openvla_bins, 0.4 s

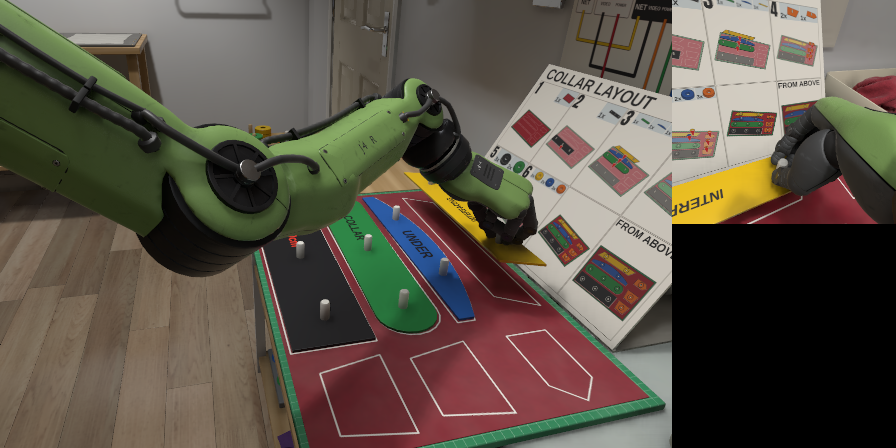R 221 9 671, 23 65 73, 90 15 -41, 4, tips 15 38 124, 24 55 125, 6 58 125, -10 44 56. Base. Camera 397, 3 -89 -45

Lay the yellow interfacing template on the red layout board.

133 154 146 127 123 139 0 128 128 128 128 128 128 128 128 128 128 128 128 128 128 128
